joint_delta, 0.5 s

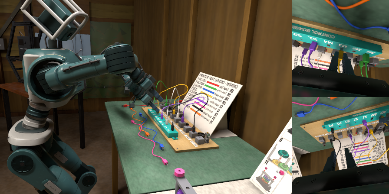R joints 114 43 -109 125 57 -73 90, 498 -141 196, 71 0 -71, 0 100 0, 26. L joints 97 25 -115 105 40 -65 101, 557 73 68, 71 -1 -70, 0 100 -2, 13. Torso joints 334. Base. Camera 169 -1109 467, 25 93 -25, 97 -25 3

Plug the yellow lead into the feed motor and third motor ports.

R500500500499501501499500 L492498497496491503505487
